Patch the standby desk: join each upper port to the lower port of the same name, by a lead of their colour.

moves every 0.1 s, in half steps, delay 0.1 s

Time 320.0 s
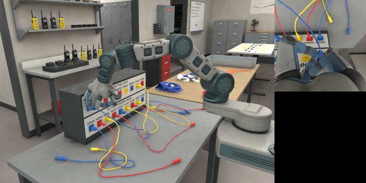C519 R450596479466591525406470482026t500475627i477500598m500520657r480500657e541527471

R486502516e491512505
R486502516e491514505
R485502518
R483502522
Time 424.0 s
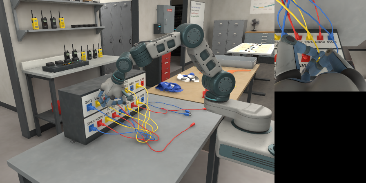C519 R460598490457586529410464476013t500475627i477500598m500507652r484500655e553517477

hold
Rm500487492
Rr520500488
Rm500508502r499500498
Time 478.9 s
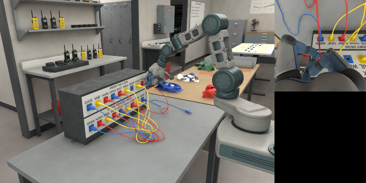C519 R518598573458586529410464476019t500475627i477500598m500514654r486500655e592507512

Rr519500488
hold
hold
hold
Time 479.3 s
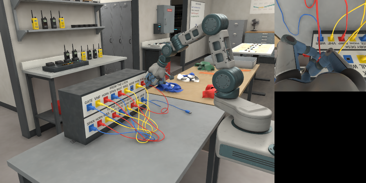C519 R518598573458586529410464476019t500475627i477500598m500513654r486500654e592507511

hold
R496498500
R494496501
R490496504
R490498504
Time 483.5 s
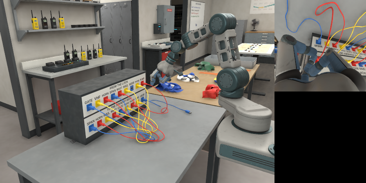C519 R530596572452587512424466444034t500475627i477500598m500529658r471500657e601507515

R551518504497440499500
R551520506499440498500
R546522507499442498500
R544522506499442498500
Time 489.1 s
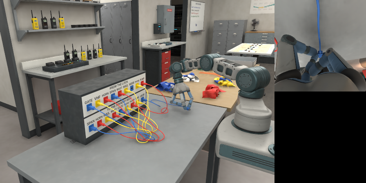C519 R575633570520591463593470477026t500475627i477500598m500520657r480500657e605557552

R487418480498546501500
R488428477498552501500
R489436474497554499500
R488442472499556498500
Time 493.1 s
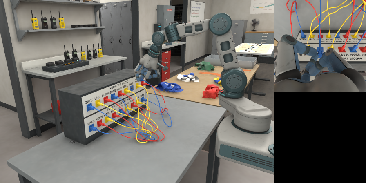C519 R506584546465591525407470478026t500475627i477500598m500520657r480500657e595507504

R491562508
R487542510500502500500
R482526513
R478512514
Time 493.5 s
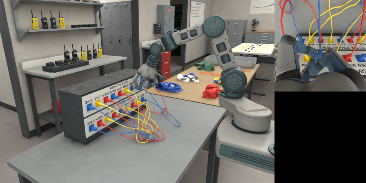C519 R504596548466591525407471479026t500475627i477500598m500520657r480500657e589509507

R481504514
R483500510
R486498508
hold
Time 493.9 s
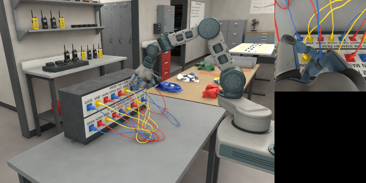C519 R500597551466591525407471479026t500475627i477500598m500520657r480500657e584511508

R498500504
hold
hold
hold
hold
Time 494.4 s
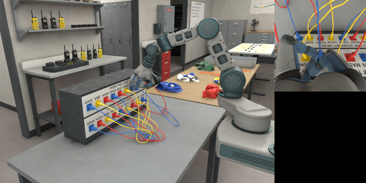C519 R499597551466591525407471479026t500475627i477500598m500520657r480500657e583511509

R493500504
R490500506
R489500509
R487500510
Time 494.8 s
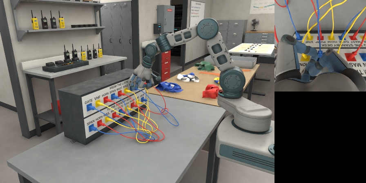C519 R499597552466591525407471479026t500475627i477500598m500520657r480500657e583512509

R486500511
R484500512
R483500510
R482500513
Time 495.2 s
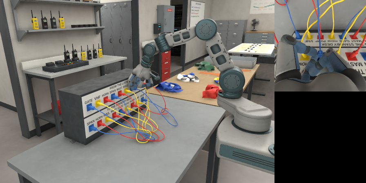C519 R497597553466591525407471479025t500475627i477500598m500520657r480500656e581513510

hold
hold
R487498510
R491498508
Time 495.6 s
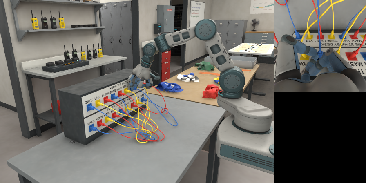C519 R497597553467591525407471479025t500475627i477500598m500520656r480500656e580513510

R494500506
R498500504
R498500501
R502500499
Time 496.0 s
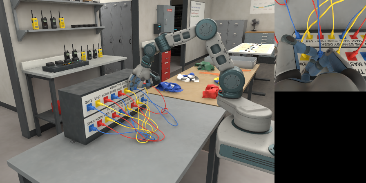C519 R497597553466591525407471479025t500475627i477500598m500520657r480500656e581512509

R505500497
R507500496
R507500496
hold
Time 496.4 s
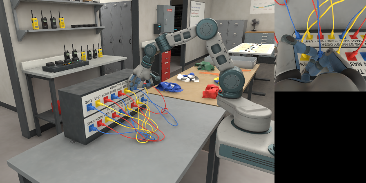C519 R498597552465590525407470479026t500475627i477500598m500520657r480500657e582512509

hold
Rm500510500r489500499
Rm500510499r490500498
R506498499m500510498r490500498
Rm500507499r492500500
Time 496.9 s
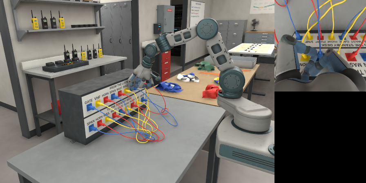C519 R498597552466591525407471479033t500475627i477500598m500527656r473500655e582512509

Rm500501501r498500502
Rm500498502r501500502
Rr503500502
Rr503500501
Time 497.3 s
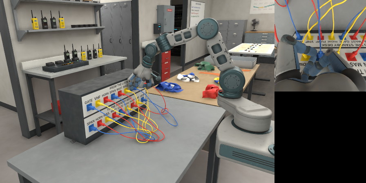C519 R499596552466591525407471479035t500475627i477500598m500530657r469500657e583512509

hold
hold
R509488492
R521474485
R547458469
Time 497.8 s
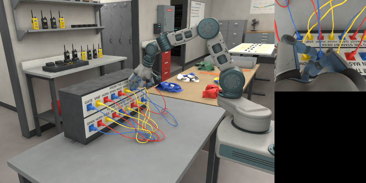C519 R500595551466591525407471479034t500475627i477500598m500528657r471500657e584511508

R571450454
R589456450
R598468457
R604482483
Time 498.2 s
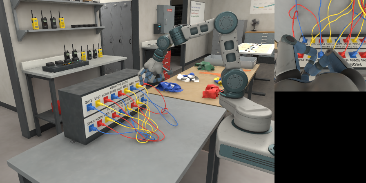C519 R515586542465590525407470479034t500475627i477500598m500528657r471500657e600506503

R611490512
R612494530e595498491
R608498539
R606500547
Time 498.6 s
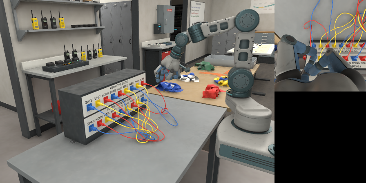C519 R539583545465590526407470479034t500475627i477500598m500528657r471500657e622504499

R601500551
R590502548
R577500542
R554502530
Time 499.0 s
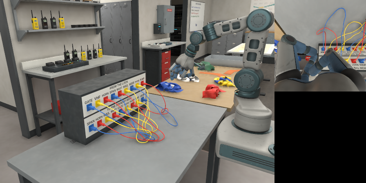C519 R560583555465590525407470479034t500475627i477500598m500528657r471500657e635504495

R533502520
R515500509
hold
hold
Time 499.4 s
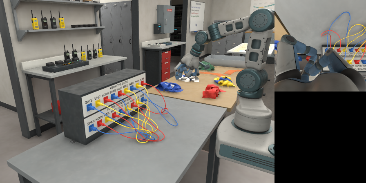C519 R566584558466591525407470479034t500475627i477500598m500528657r471500657e638504494

hold
hold
hold
hold
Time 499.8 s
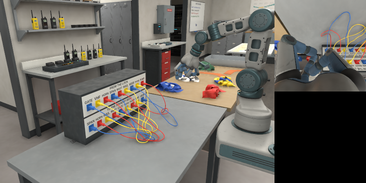C519 R566583558466591525407471479034t500475627i477500598m500528657r471500657e637504494

hold
hold
hold
hold
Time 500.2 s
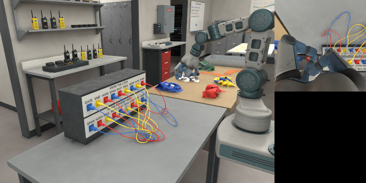C519 R566583558466591525407471479034t500475627i477500598m500528657r471500657e637504494

done
